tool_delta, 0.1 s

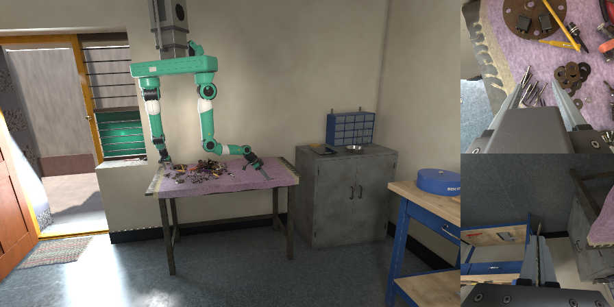R 213 594 1429, 58 82 -1, 11 -6 99, 3. L -559 653 1894, 4 91 40, 99 2 -13, 56. Base. Camera 714, -2 28 96, 100 5 0

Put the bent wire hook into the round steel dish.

R500500500500500500497 L498500502500500500460 B500500500
